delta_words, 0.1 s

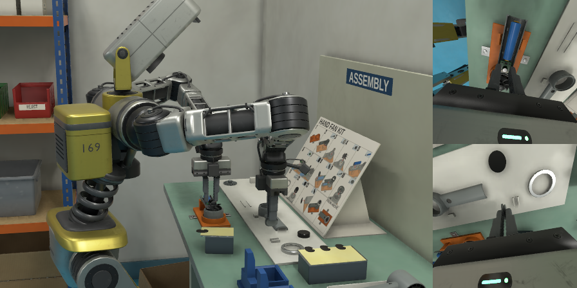R 155 531 1438, 0 100 0, 20 0 -98, 7. L -12 537 1605, 0 100 0, 98 0 19, 17. Base. Camera 604, 0 23 97, 100 -1 0

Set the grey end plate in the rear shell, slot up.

R right 0 close 7 L up 7
